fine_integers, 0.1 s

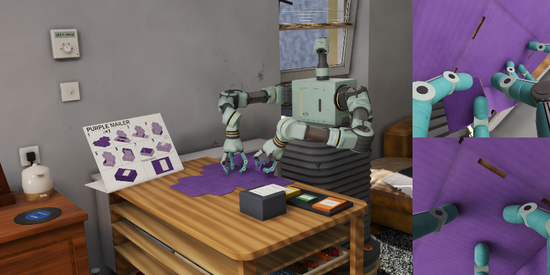R 568 -52 760, 1 0 -100, -100 0 -1, 55, tips 0 -38 145, 31 18 144, -28 17 144. L 539 108 807, 0 -66 -75, 87 -37 33, 24, tips 0 21 146, 17 -10 146, -17 -10 146. Base. Camera 1780 1462 1312, -56 -80 -20, -81 58 -6
56840,-5204,76016,-22102,22193,-125,5477,0,-3772,14491,3066,1802,14390,-2811,1705,14397,53900,10825,80705,21395,12421,-4655,2415,0,2100,14644,1721,-981,14616,-1667,-996,14598,0,0,0

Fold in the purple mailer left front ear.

56663,-5386,74263,-22138,22224,-43,6854,0,-4172,14681,3661,2097,14688,-3613,2094,14683,58562,14628,80766,20529,14986,-3690,3174,0,2356,14648,1999,-1158,14617,-2285,-1252,14609,-1,0,-3
